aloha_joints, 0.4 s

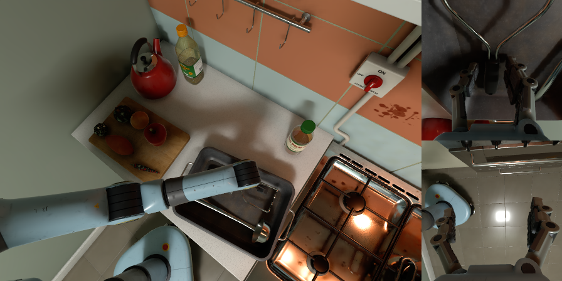R joints 20 10 97 24 -103 142, 509 -248 126, 21 23 -95, 70 -72 -2, 104. L joints 38 8 48 -3 -99 140, 518 354 21, -22 15 -96, -56 -83 1, 43. Torso joints 644. Camera 519 202 846, -5 36 -93, 99 -13 -10
[0.671, 0.139, 0.843, -0.059, -1.728, 2.440, 0.42, 0.343, 0.179, 1.694, 0.418, -1.799, 2.478, 1.00, 0.644]

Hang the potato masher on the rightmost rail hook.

[0.672, 0.139, 0.841, -0.059, -1.725, 2.440, 0.03, 0.343, 0.178, 1.694, 0.418, -1.799, 2.478, 1.00, 0.644]
